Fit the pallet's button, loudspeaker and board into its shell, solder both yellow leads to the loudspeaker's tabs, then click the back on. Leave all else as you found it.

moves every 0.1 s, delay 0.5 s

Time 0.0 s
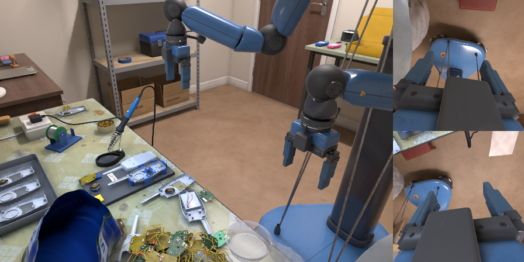C530 R486585478500600500447500585094e563549480 L567610384500600500447500584094e647556390

hold
L506500504
L516500510
L527500517
L535499523
L539499525
L541500526
L540500526
L539500525
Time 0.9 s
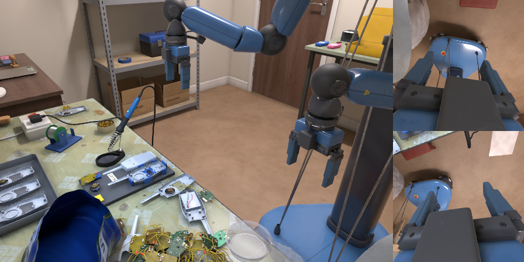C530 R486585478500600500447500585094e563549480 L574610388500600500446500584094e654556390

L533500521
L525501516
L515501510
L506500504
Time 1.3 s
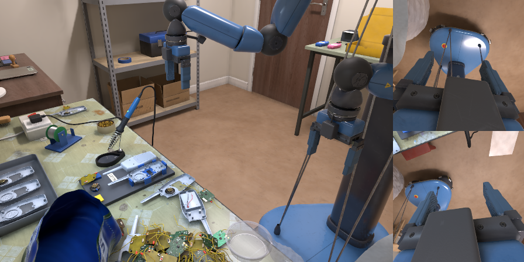C530 R486585478500600500447500585094e563549480 L592610400500600500446500584094e671554387

hold
hold
hold
B503496498
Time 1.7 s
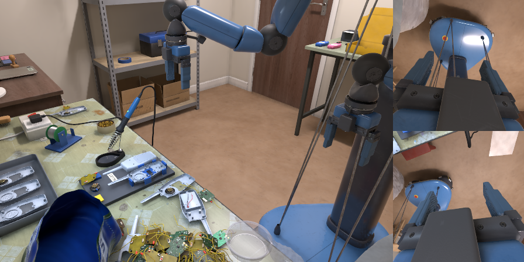C530 R486585478500600500447500585094e563549480 L603610406500600500447500585094e679552383

B507490494
B512482489
B516475486
B520469482
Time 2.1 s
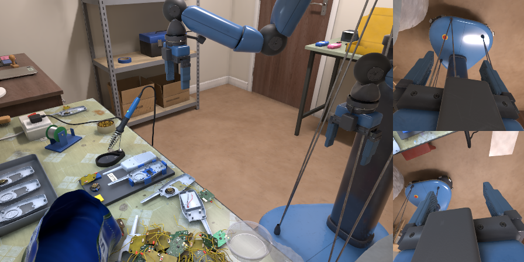C530 R486585478500600500447500585094e563549480 L603610407500600500446500584094e679552382

B524463479
B527458476
B530454473
B532450471
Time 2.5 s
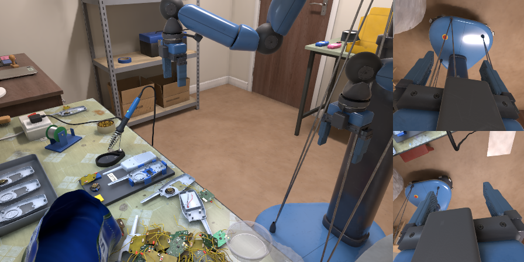C530 R482584484499600500449499586094e559549484 L597610410499600500448499586094e674552383

B534447469
B535444468
B536443467
B537441466
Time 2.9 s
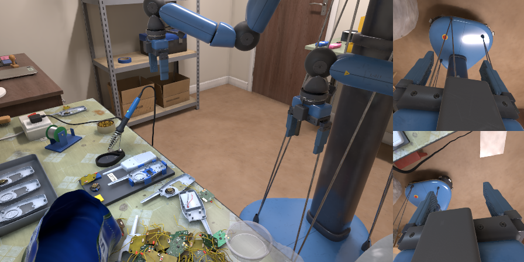C530 R464585507500600500456500590094e540549502 L573610424500600500455500590094e646552392

B537442466
B536443467
B535445468
B534448470
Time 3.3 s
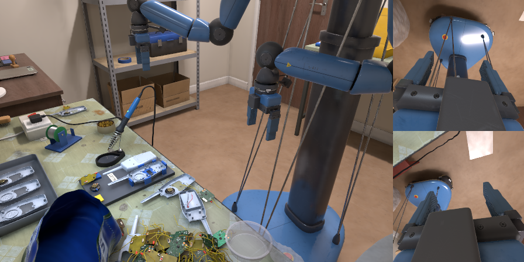C530 R447585533500600500464500593094e525549518 L548610442500600500463500593094e622552401

B532452472
B528456474
B525460477
B522466480
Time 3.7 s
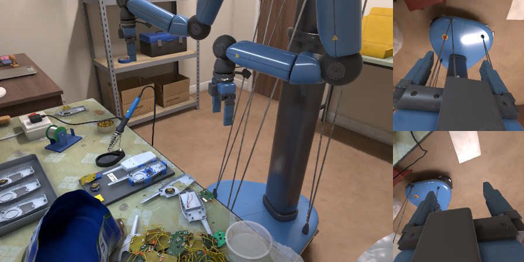C530 R429585567500600500473500596094e506549544 L521610465500600500473500596094e590552417

R502498499 B519472483
B514479487
B510485491
B506492495
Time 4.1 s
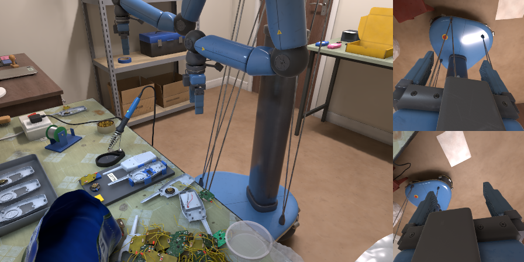C530 R418585596500600500482500598094e491549567 L500610487500600500481500598094e564552433

hold
hold
hold
hold
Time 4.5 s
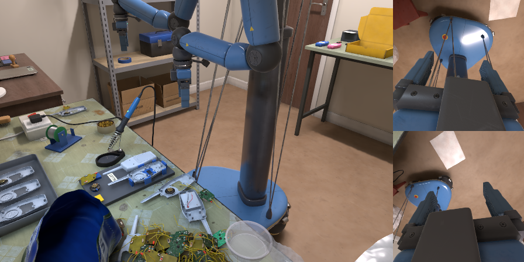C530 R413585613500600500486500599094e484549581 L490610499500600500486500599094e550552444

hold
hold
R501498487498500502492 L493500488499502500492
R503495472496501504500 L487500473499504500500
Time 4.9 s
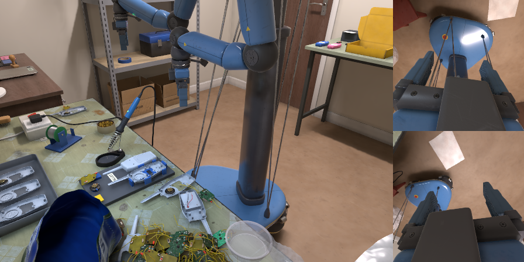C530 R413585613500600500487500599094e483549584 L489610500500600500487500599094e547552446

R504493459495502506500 L482500462498506499500
R505492451493502508500 L478501455497507499492
R505492448492501508500 L476501451497508500500
R504493448492501508492 L475500451496508500492
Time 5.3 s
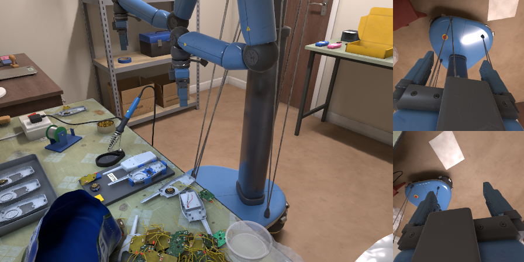C530 R412585613500600500487500599094e483549584 L488610500500600500487500599094e548552446

R504493449492502508500 L474500452496508499500
R505492448492502508492 L474500451496508499492
R505491447492502508500 L475501451496508500500
R506491447492502508492 L475501451496509499492
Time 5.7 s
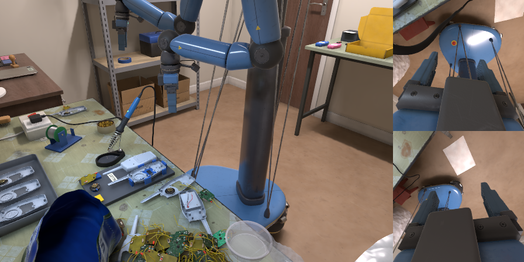C530 R414582594489599491489507599086e490552578 L479610482501600497497503600079e552552452

R508492448492502504500 L476500452496511496500
R510494449492502499492 L477500455496512492492
R512494449491503493500 L478500456496513490500
R514495449491503489496 L479500458495515489492
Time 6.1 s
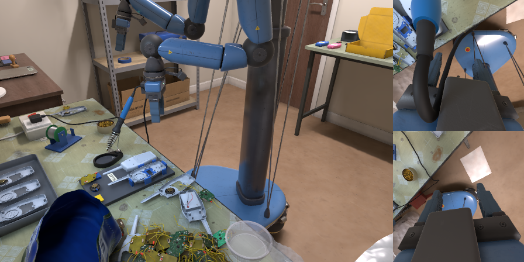C530 R416578572477595481490517598070e500555573 L468610461501600493509507599063e549554462

R516495449491503487500 L480500459495515489500
R517494449491503487500 L481500460496514489492
R517494449491503487500 L481500461496514488500
R517494449491503487500 L481500461496515488496
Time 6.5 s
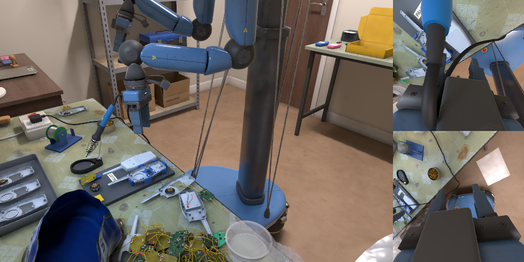C530 R420575549473592471493528596054e508556570 L458611441507599487526511596047e535556465

R517494449491503487500 L480499461495515488500
R516493449491503487500 L480499461495514488500
R516493449491503487500 L481500461496514489500
R516493449491503487500 L482500463496514489500
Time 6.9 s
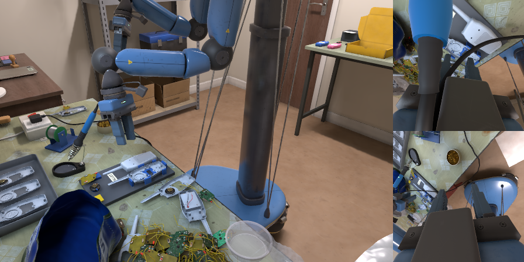C530 R428572523490590459505542591050e502555567 L449611421520595477551510585031e513555459

R516493449491503487500 L485499470496512491500
R515492451491503488500 L489499478497508494500
R513494461492502490500 L495500489498504496500
R509495472494501493500
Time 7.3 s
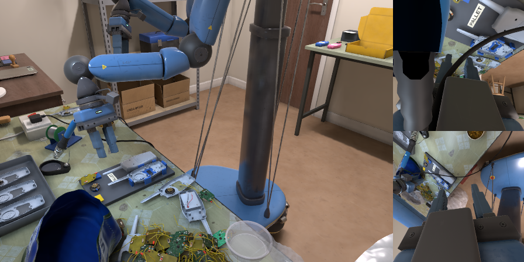C530 R435569501505585447519551584050e498554563 L440610404529589466570505571027e498550452

R504497485497501496500 L500501501
R500499496
L500501502
hold
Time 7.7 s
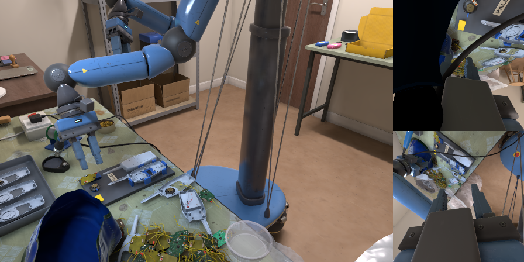C530 R442567480516576437531557576050e494553558 L435610393532585459579500562027e489546448

hold
hold
hold
R499500499
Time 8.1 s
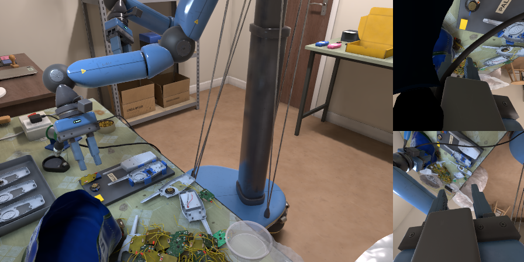C530 R443566477519574435534557574050e494552556 L435610393532585458579501561027e489546448

hold
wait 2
R500502500 L500504502
R500508500e500508500 L500510502e499508501
R500516500e500517500 L500517502e500517501
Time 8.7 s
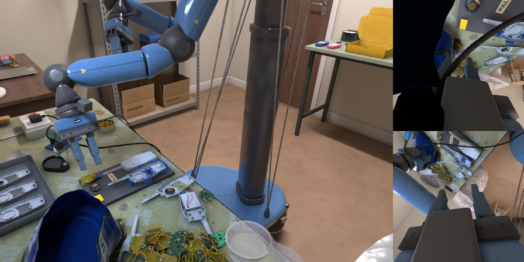C530 R443566476519573435534558574050e493552556 L435610393532585458579501561027e489546448

R500523500e500521500 L501524502e499521501
R499526499e501521501 L501530502e498520501
R498524500e501521500 L500528502e497520501
R499520500e500520500 L499520501e498520501
R500519500e500520500 L501519501e500520501
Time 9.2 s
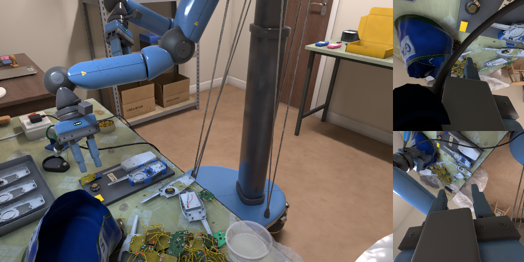C530 R443569476518574435534558574050e494554556 L435612393531585458579501561027e489547447

R501516500e499520499 L501516501e501521501
R501509501e498515499 L501509500e502517501
L500502500
hold
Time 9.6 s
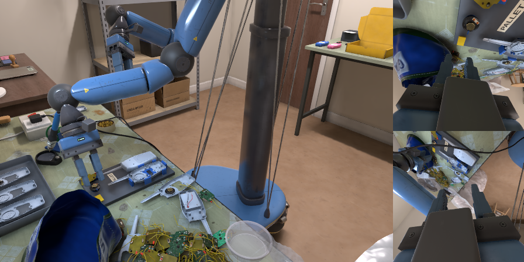C530 R443580476519574435534557574050e494563557 L435624393532585458579500561027e489556448

hold
hold
hold
hold
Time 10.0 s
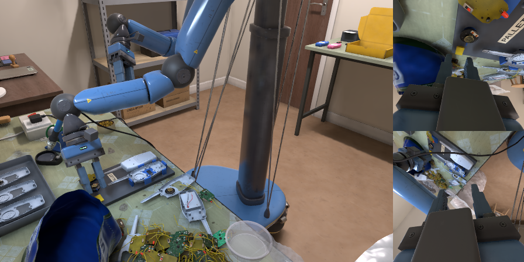C530 R443585476519574435534557574050e493572556 L435629394532585458579500562027e489565448

hold
hold
hold
R492502495499505499500 L500500501503500503500
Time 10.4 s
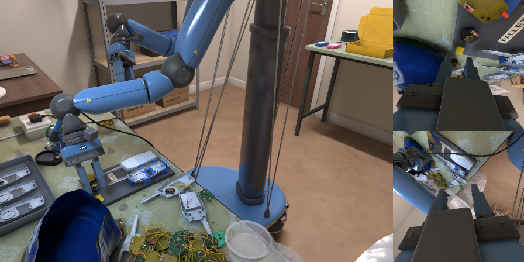C530 R443585476519574435534557574050e493572556 L435629394533585458579500562027e489565448

R483504489499510498500 L499500502507500505500
R476506484498513497500 L499500502510500507500
R471508482497516496500 L498500502512500509500
R468509481497518496500 L497500503513500510500
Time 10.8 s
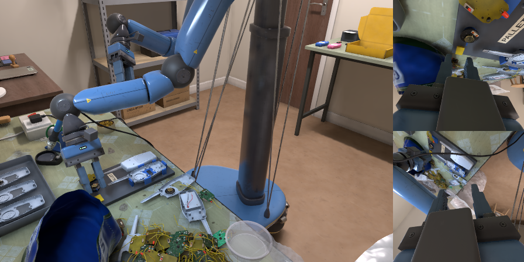C530 R443585476519574435534557574050e493572556 L435629394533585458579500562027e489565448

R468508481498518497500 L498499503512500510500
R468508481498518497500 L499499502509500508500
R468508482497518497500 L499499502507500506500
R468508482497518496500
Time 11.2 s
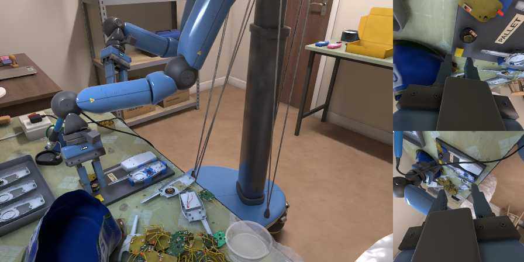C530 R434587471511571431547558567050e491571555 L435629394525591468579500562027e491566447

R468509482497518496500
R467509482497518497500
R468509482498518497500 L500500500
R472511481498515497500
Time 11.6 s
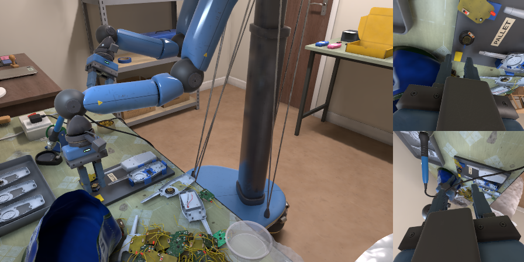C530 R420591463495569427566556549050e487569551 L434629395512598484579500562027e496567445

R478514480498511498500
R485516481499506499500 L500500500
R491515483
R496508490
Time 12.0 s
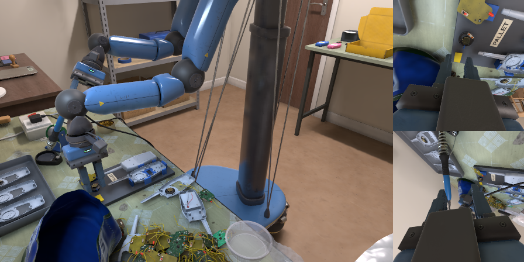C530 R406595455480566428580554527050e482566546 L434629396511598486579500562027e496567445

hold
hold
hold
hold
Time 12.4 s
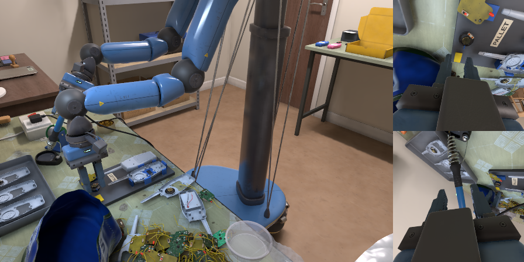C530 R397602446472565430584551515050e476560539 L434629396511598486579500562027e496567445

hold
hold
L501500499
hold
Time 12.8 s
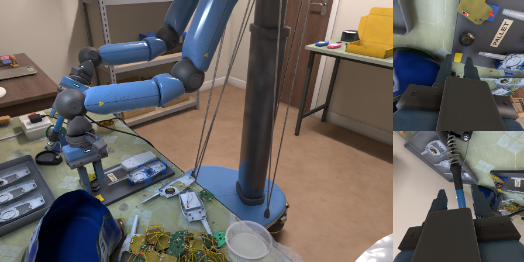C530 R396603445472565430584552515050e474559537 L434629396511598486579500562027e496567445

hold
R500500500
hold
R499502498
R498505493
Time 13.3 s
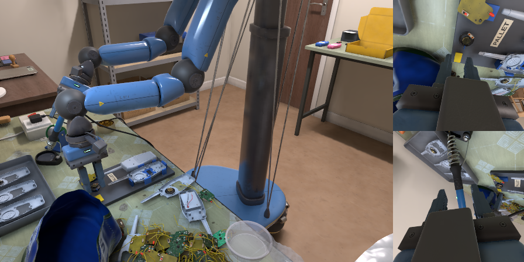C530 R396603445472565430584552515050e474559537 L434629396511598486579500562027e496567445

R497508490500499500500
R496508489
R496509490
R497508490500499500500
R497508490
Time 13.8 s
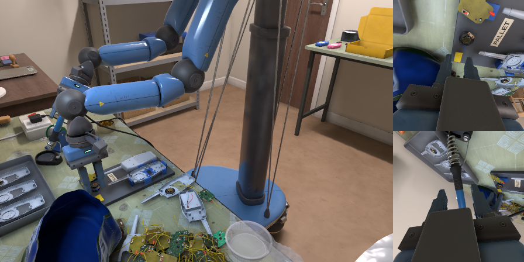C530 R396603444472565430584552515050e474558537 L434629395511598486579500562027e496567445

R497508490500499499500
R498506493
R499502497
hold
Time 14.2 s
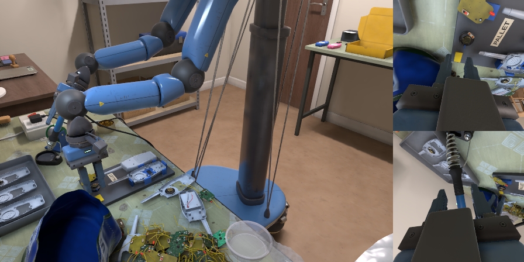C530 R394607440473565429584552515050e470554533 L434629395511598486579500562027e496567445

hold
R500500501500500500492
hold
R500500500
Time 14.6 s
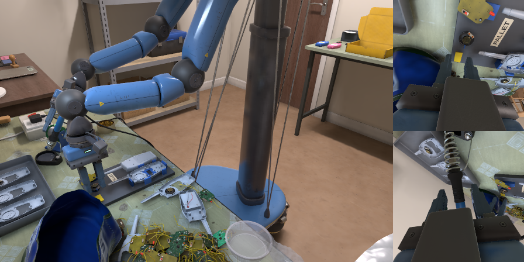C530 R393611436475565429585551516050e465548528 L434629395511598486579500562027e496567445

hold
hold
R501500500500500500492
hold
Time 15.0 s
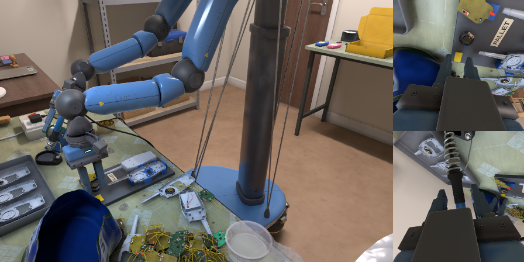C530 R393611436474565429585551516050e465548528 L434629395511598486579500562027e496567445

R500499500500500500492
hold
R500500500500500500492
hold
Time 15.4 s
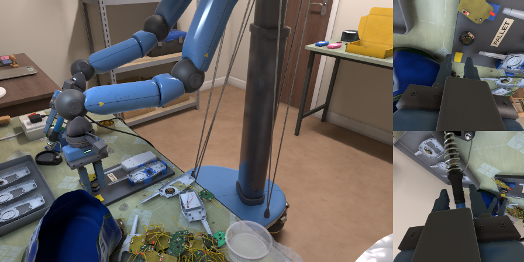C530 R393611435474565429585551516035e465548528 L434629395511598486579500562027e496567445

R500500500500500500492
hold
R500500500500500500492
hold
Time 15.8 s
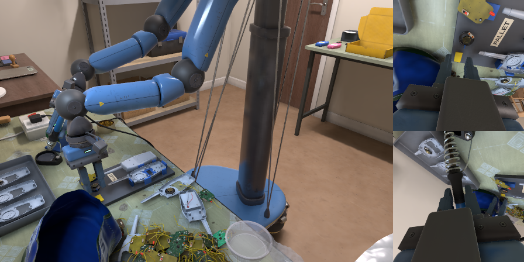C530 R393611435474566429585551516026e465548528 L434629395511598486579500562027e496567445

hold
R506499500500496500500
R513499499500492500500
R517499499500490500500
R518499499500489500500
R518499500499488500500
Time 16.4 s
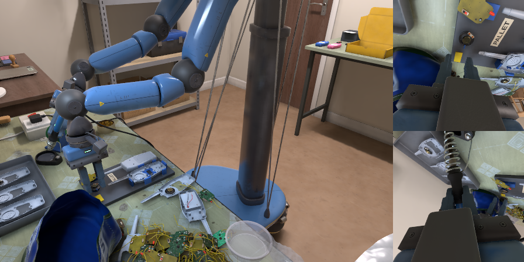C530 R393611435474565429585551516019e465548527 L434629395511598486579500562027e496567445

R518499501499488500500
R518500502500489500500
R518500502500490500500
R518500503500489500500
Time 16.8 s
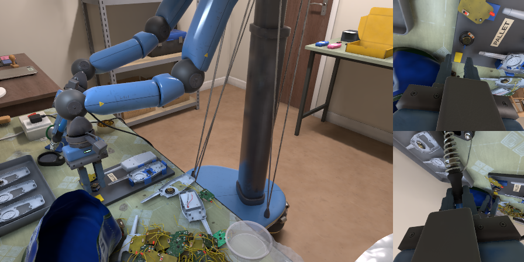C530 R398611435481566427582551525019e466549529 L434629395511598486579500562027e496567445

R518500504500489500500
R515499504500491499500
R512499504500492500500
R507499502
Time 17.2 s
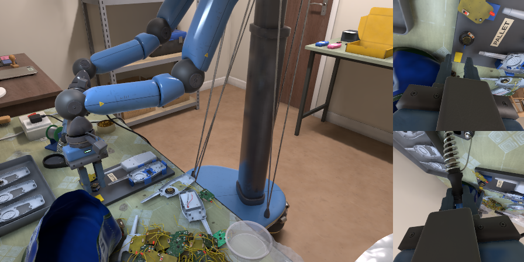C530 R407611435496565424576551540019e468552531 L434629395511598486579500562027e496567445

hold
R501500500
hold
hold
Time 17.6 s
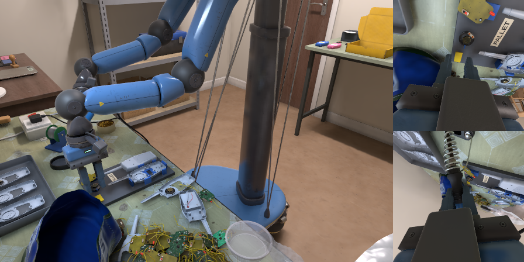C530 R413611437506565425570551550019e468553531 L434629395511598486579500562027e496567445

hold
R501500500
R502500500
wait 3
R506500502500496499500
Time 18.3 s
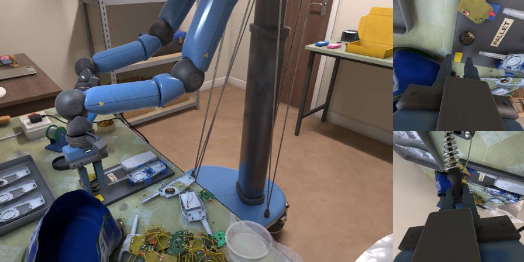C530 R415611437509565425567552553019e469553532 L434629395511598486579500562027e496567445

R513500505500491499500
R517500508500488499500
R519500509500487500500
R520500510500486500500
R520499511500485500500
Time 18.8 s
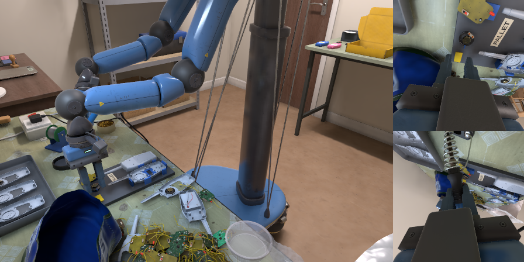C530 R416611437509565425567552553019e469553532 L434629395511598486579500562027e496567445

R519499512500485500500
R518499512500486500500
R518500512500486500500
R518500513500486500500
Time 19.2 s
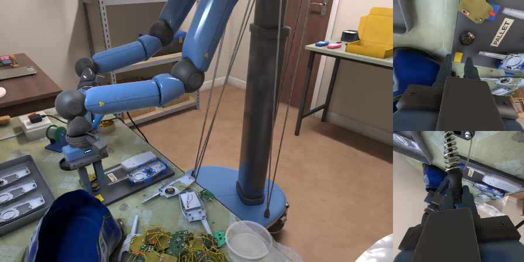C530 R423611441523565428556551564019e469554533 L434629395511598486579500562027e496567445

R517500514501486500500
R517500515501486500500
R516499515500486500500
R516499515500487500500
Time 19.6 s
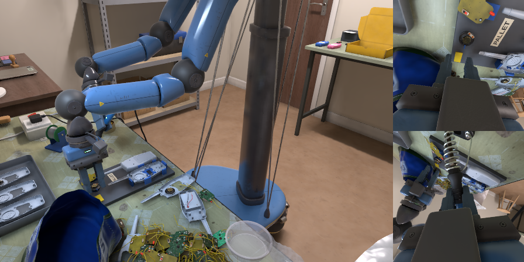C530 R431611445537565434543552574019e469554534 L434629395511598486579500562027e496567445

R514499513500489499500
R511500510500492499500
R506500506500495500500
hold
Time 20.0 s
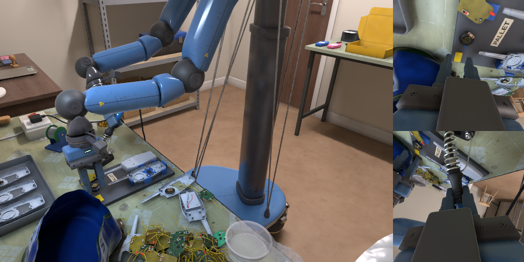C530 R439611452551566445524551583019e470555534 L434629395511598486579500562027e496567445

hold
hold
hold
R501500500500500500532
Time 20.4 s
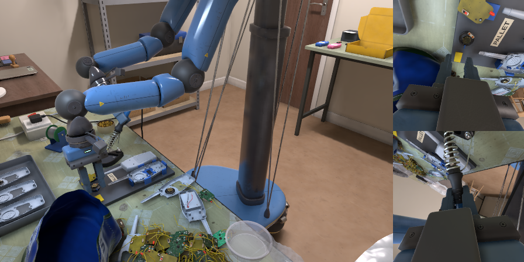C530 R444611457559565453511551585019e470555535 L434629395511598486579500562027e496567445

hold
hold
hold
hold
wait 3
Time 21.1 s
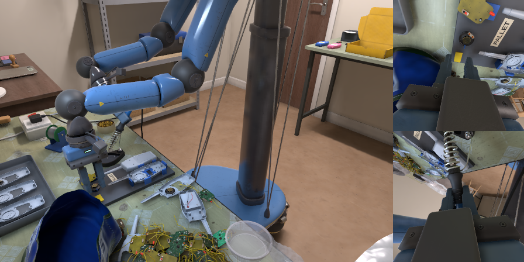C530 R445611457559565453511551585019e470555534 L434629395511598486579500562027e496567445

hold
hold
hold
R493492506 L501500499497500498500
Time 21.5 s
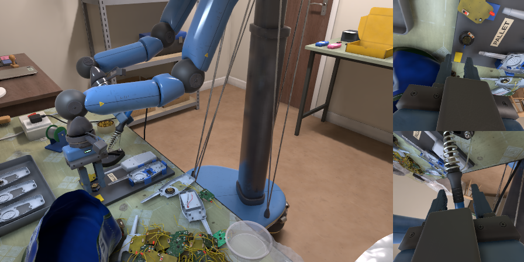C530 R445611457560565453510551585051e470555534 L434629395511598486579500562027e496567445

R486484511 L502500498494500495500
R484479515500501500500 L503500498491501492500
R485478516500502501500 L503500497488501490500
R491477517500506503500 L503500496487500490500
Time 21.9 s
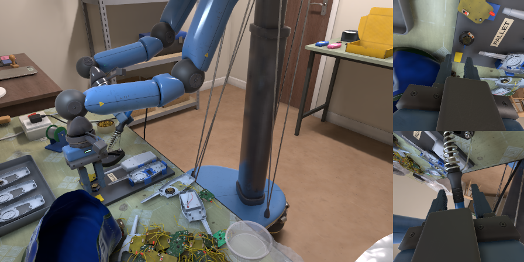C530 R445611457560565453511551585051e470555534 L434629395511598486579500562027e496567445

R499477517500511506500 L503499496487500491500
R507478516499514508500 L503499497490501493500
R512478515499515508500 L502498498493501495500
R513479515499515508500 L501498499496500497500
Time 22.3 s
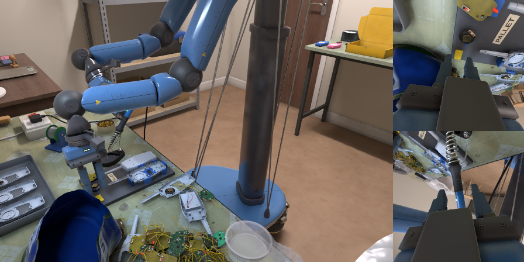C530 R439604462559566453511551585051e469555537 L435630394520595475579500561027e495567446

R511480515499515508500
R509484512499512506500 L500500500
R507489508500508504500
R503494503500504502500
